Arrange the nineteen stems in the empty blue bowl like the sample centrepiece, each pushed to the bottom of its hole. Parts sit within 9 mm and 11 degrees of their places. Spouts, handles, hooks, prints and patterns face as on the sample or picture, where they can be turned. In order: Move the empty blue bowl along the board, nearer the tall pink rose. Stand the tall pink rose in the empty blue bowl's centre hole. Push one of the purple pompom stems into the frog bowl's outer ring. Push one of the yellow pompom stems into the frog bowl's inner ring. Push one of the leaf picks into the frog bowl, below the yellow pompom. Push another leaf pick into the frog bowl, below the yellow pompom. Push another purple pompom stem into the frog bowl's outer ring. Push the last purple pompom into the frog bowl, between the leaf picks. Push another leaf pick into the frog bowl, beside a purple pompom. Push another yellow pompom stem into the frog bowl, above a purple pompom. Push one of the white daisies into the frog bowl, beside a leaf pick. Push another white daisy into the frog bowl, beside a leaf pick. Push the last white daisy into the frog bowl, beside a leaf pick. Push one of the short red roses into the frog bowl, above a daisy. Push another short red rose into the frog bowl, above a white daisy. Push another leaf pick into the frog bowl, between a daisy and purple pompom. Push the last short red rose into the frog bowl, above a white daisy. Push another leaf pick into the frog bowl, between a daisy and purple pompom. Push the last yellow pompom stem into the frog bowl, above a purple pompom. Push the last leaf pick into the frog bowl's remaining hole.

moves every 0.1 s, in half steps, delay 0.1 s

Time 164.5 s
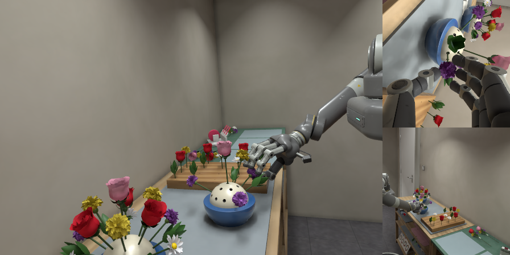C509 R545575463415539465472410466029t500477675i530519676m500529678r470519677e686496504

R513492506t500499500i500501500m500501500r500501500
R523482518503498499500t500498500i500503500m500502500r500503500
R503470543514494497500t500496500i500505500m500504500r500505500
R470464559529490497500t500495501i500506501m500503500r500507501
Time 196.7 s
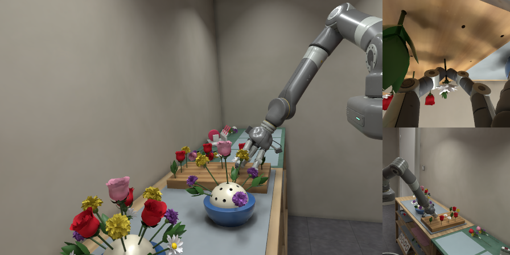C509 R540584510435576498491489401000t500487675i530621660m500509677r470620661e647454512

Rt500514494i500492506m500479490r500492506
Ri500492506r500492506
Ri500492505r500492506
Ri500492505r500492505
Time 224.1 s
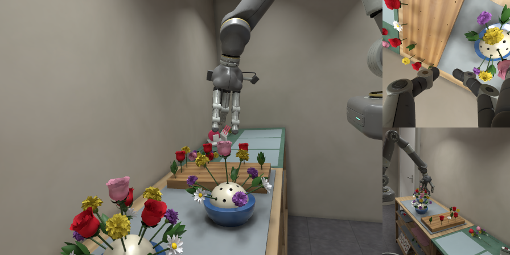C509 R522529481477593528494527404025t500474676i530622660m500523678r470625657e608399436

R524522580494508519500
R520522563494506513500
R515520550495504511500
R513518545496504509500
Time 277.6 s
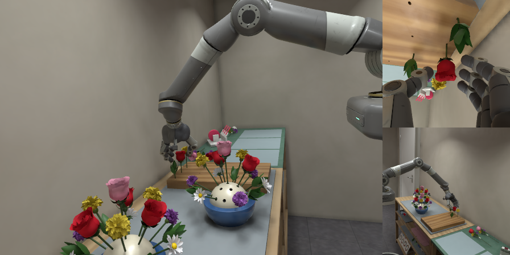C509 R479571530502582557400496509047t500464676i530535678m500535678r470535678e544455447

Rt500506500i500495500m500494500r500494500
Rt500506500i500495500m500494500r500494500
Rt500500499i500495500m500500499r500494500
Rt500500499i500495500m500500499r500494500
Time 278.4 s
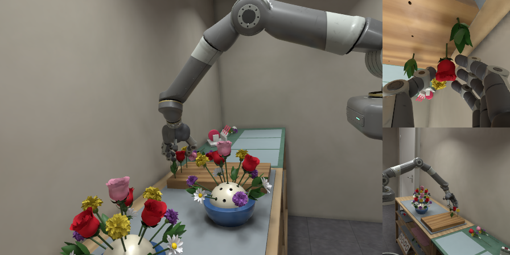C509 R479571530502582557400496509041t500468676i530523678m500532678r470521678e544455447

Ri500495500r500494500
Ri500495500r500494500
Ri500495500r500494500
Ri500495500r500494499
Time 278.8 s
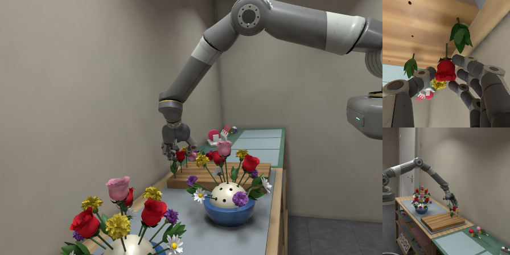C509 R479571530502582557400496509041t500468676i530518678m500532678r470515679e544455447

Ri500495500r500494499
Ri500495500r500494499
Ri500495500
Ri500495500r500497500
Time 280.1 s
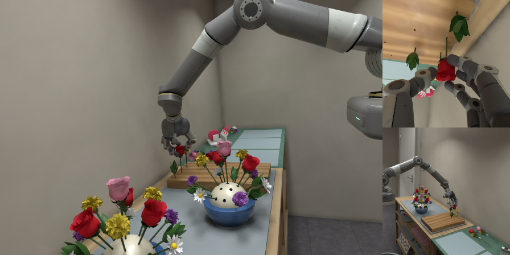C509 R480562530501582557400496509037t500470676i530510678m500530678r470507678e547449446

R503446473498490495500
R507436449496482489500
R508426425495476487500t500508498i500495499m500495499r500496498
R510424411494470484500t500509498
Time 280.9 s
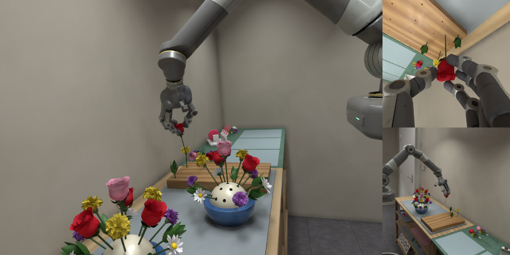C509 R483532498495586550407514467034t500471675i530509678m500529678r470506678e566421434

R513438394493458482500
R515444391493456482500
R517446390493456482500
R518452388495454482500
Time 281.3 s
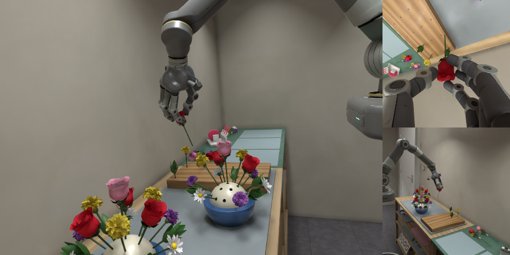C509 R487519474490589544425522437033t500472675i530509678m500529678r470505678e579411429

R519460386496454485500
R520472382496454485500
R523484381496454485500
R526508385497456488500
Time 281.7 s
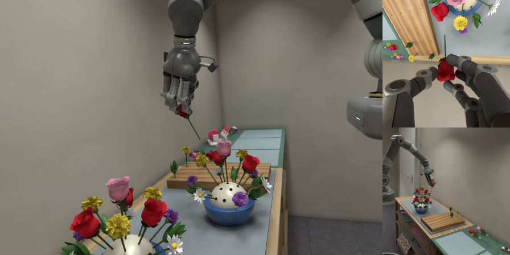C509 R491513448486592537455527415033t500472675i530509678m500528678r470505678e589405425

R529534393498458490500
R529566412498460490500
R527590438499462493500
R523604466499466493500
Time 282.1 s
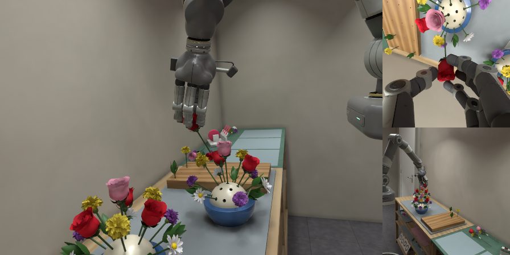C509 R497526428481593531485529405033t500472675i530509678m500528678r470505678e590405421

R521600487498472495500
R514576497497480497500
R509550504498488499500
R505524504500494500500
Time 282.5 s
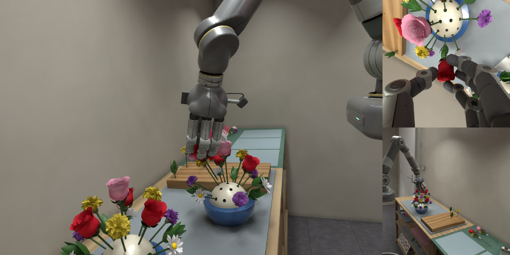C509 R500544426479594527502528404033t500472675i530509678m500528678r470505678e583408421

Rt500507498
R500500500t500505499i500496498m500495498r500496498
hold
R500502500
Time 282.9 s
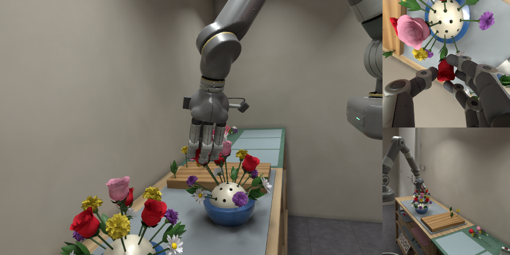C509 R501545426479594527503529404033t500472675i530509678m500528678r470505678e583409421

R503508499m500496499
R505514498
R507514499
R506512501
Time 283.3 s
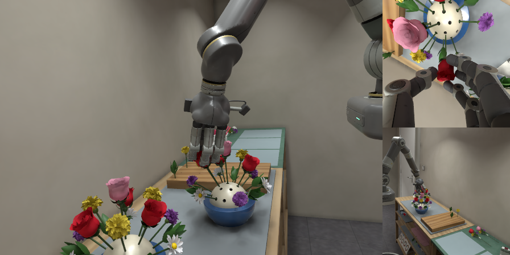C509 R502547426479594527503529404033t500471676i530509678m500528678r470505678e582409421

R506510502
R505510504
R505510504
R505510504
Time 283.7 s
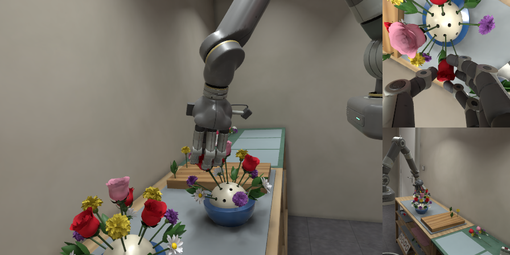C509 R503549427479594527503529404033t500471676i530509678m500528678r470505678e581410421

R506512502
R507514503t500507498
R507516505t500508498m500495499r500496498
R508518508t500509497i500495498r500495497
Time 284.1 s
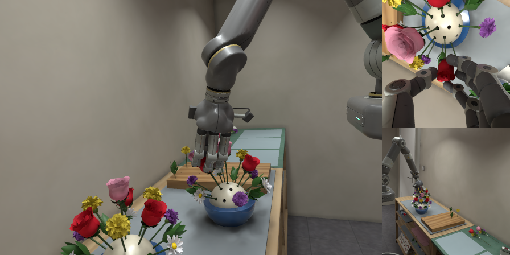C509 R504552427479594528503529404033t500472675i530508678m500528678r470505678e580410420

R509518508t500510497m500494498
R509518508
R509518508
R508518508
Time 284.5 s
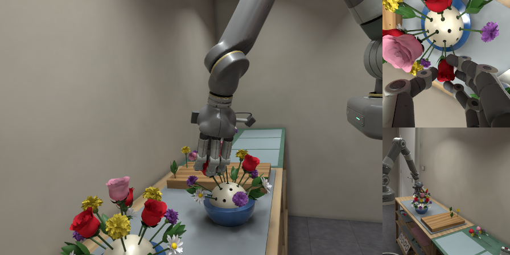C509 R505555429479594527503529404032t500472675i530508678m500528677r470505677e578411420

R507512505
hold
hold
R504508506
Rt500506499i500496499m500496499r500496499
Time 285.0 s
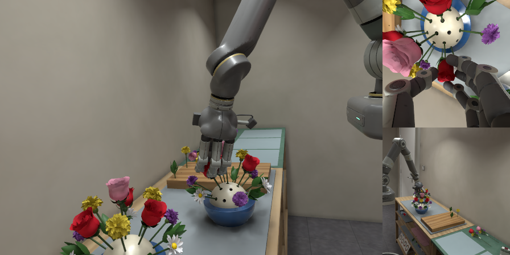C509 R505556429479594527503529404031t500473675i530508677m500528677r470505677e578411420

R502506505t500502500i500499500m500499500r500499500
R502504505t500499500i500501500m500501500r500501500
Rt500498500i500502500m500502500r500502500
Rt500497500i500504500m500503500r500504500
R501502503t500496500i500505500m500504500r500505500
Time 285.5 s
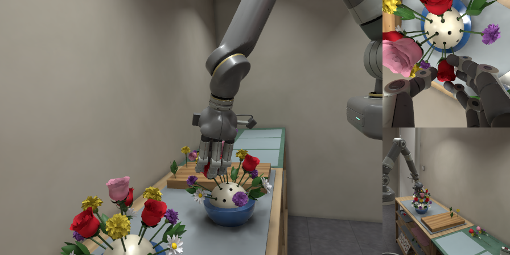C509 R506556429479594527503529404037t500470675i530510678m500531678r470506677e578412420

Rt500486500i500516499m500513500r500520500
Ri500522500m500516500r500532500
Rt500492501i500519501r500532500
Rt500499500i500514501m500503500r500518500
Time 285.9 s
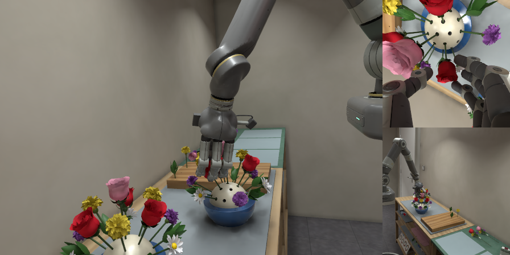C509 R506556429479594527503529404063t500459676i530530678m500545678r470534677e578412420

R501496498t500502500m500495500r500504500
R499480493m500492500r500498501
R496460489t500504500i500499500m500497500
R492438499497498503500t500504500m500495500r500496501
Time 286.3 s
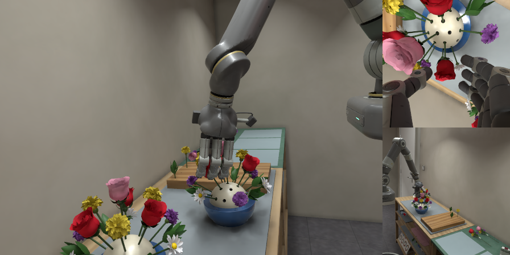C509 R505553428479594527503529404057t500460676i530536678m500541678r470539678e579411420

R488426519494496504500m500495500r500496500
R478432556491496507500
R465448590490496509500m500501500r500499500
R461476605489494510500t500504500i500497500m500499500r500498500
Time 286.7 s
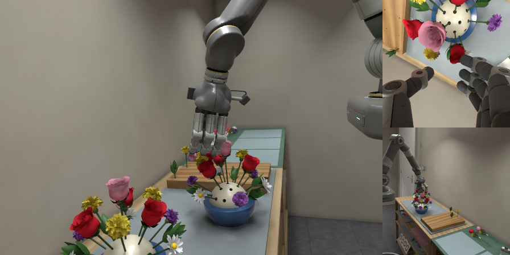C509 R500537439474594521504523403050t500463676i530535678m500537678r470535678e590405429

R461498605488494512500t500501500i500499500m500498500r500499500
R465512600489494510500m500497500
R468518595489494510500t500499500i500501500
R470524594488496512500
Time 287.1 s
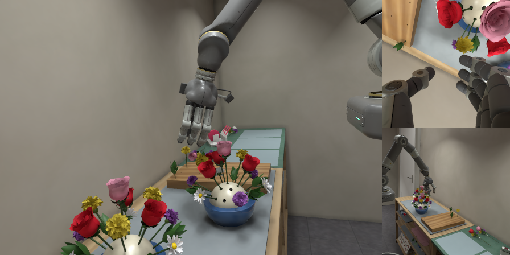C509 R493538458467593513507516402047t500465676i530533678m500535678r470534678e589407440

R470528594488496512500
R471530592488494512500
R469536596490492513500
R467542601489494515500
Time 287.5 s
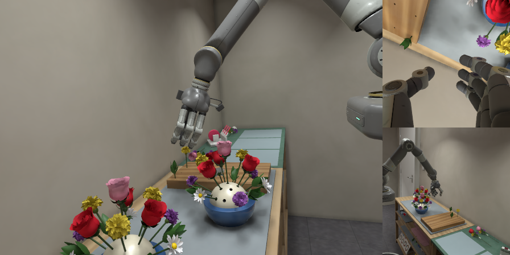C509 R485545482457590502511507401047t500464676i530534678m500534678r470534678e587417467

R465550605487494516500
R466554608487494514500
R467560606487494514500
R467564597490494513500e511616594
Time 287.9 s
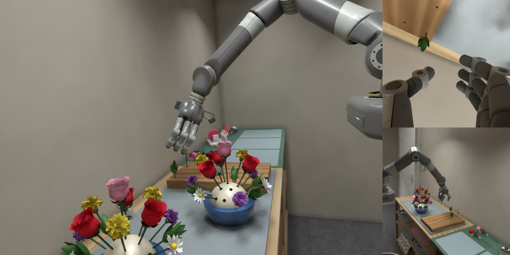C509 R477557505449585491515499401047t500464676i530534678m500534678r470534678e591439494

R475560578493496510500
R483550549495498507500
R492534523498500506500
R496514505
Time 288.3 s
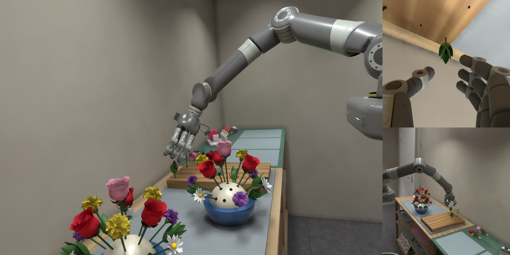C509 R473568517444582486517495402047t500464676i530534678m500534678r470534678e591456505

hold
R501500498
hold
R500510500
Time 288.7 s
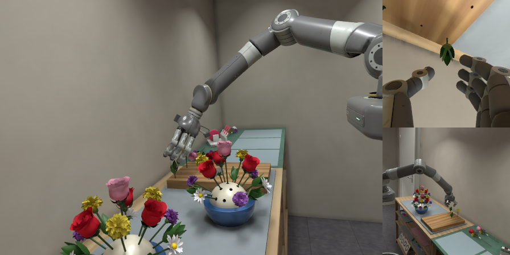C509 R473568517444582487517496402047t500464676i530534678m500534678r470534678e591457505

R498522499
R496530498
R498530499
R501528498t500501500i500499500
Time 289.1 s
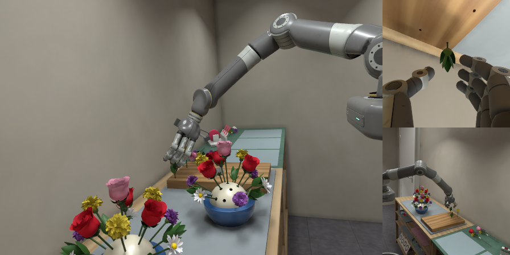C509 R473574517444582487517496402047t500464676i530534678m500534678r470534678e590460506

R501528498t500505499i500497500m500498500r500498500
R499520497t500507500i500493500m500493500r500493500
R499510497t500511500i500488500m500488500r500488500
R500502500t500511500i500488500m500488500r500488500
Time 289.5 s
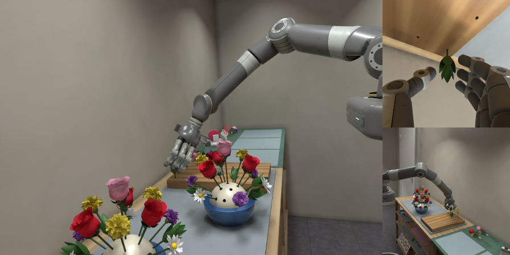C509 R473578517444582487517496402035t500470675i530527678m500528678r470528678e589463507

Rt500510500i500490500m500489500r500489500
Rt500502499i500501499m500499499r500501499
Rt500505497i500502499m500496497r500502499
Rt500508496i500501499m500494497r500501499
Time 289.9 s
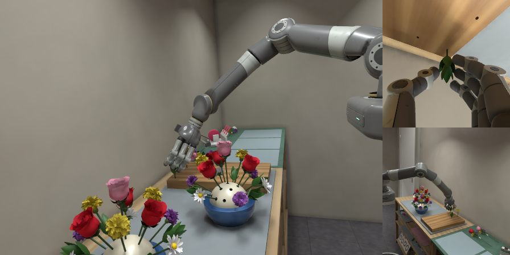C509 R473578517444582487517496402029t500474676i530522677m500527678r470522677e589464507

hold
Rt500509497i500496499m500491498r500496499
Rt500508498m500490498
R500490500
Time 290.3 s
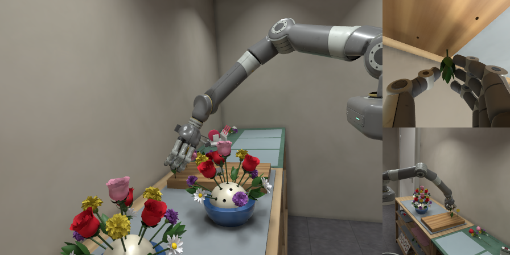C509 R473578517444582487517496402027t500477674i530520677m500527678r470520677e589464507

R500472500i500498500m500489497
R500458500m500489497r500499500
R501454498t500507498i500498500m500489497
R505452489493500495500m500488497r500499500
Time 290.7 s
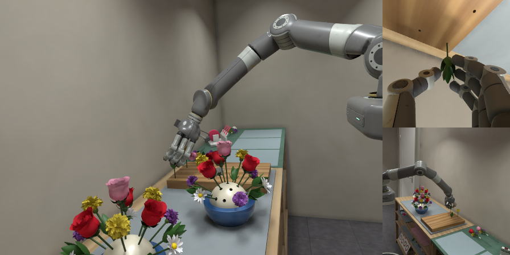C509 R473570517444582487517496402025t500478675i530518677m500526678r470518676e591458506

R514454473484504487500t500508498r500499500
R523464453474510475500i500498500r500499500
R530478430462514466500r500499500
R534492421458516460500m500488497r500499500
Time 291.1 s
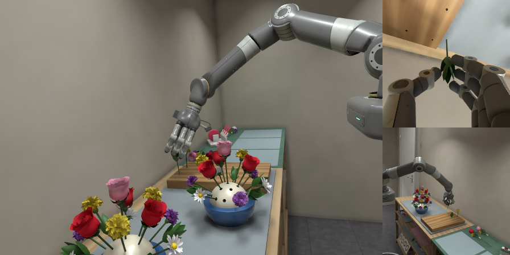C509 R478562507456586474508475403024t500478675i530517677m500526678r470517676e589451501

R535502424458516456500
R534508426459516454500
R533514423460516452500
R535520424462514451500t500509497i500498499r500499500
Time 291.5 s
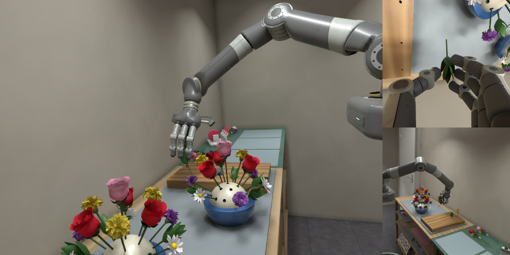C509 R486563489481585452482448416024t500478675i530517677m500525679r470517676e580454497

R540526423466514453500
R537528431472512459500
R529526449480508470500
R519520471488504482500
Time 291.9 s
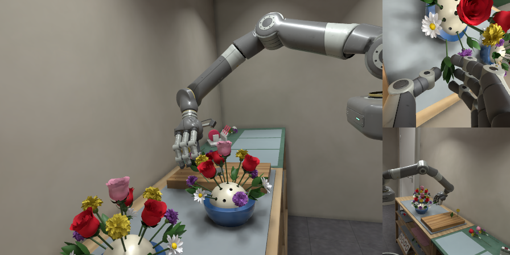C509 R494569475500577436459441430023t500478675i530517677m500525679r470516676e573461496

R507510488
hold
hold
hold
R503504493
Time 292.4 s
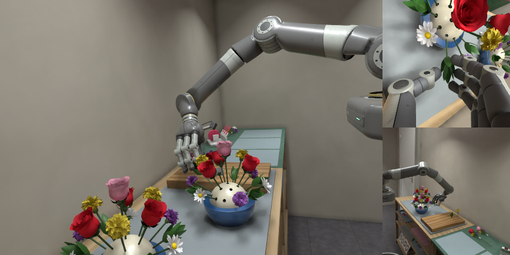C509 R495570473502575434457441432023t500478675i530517677m500525679r470516676e572463495

R508508486
R508508486
R507506490
R507506490
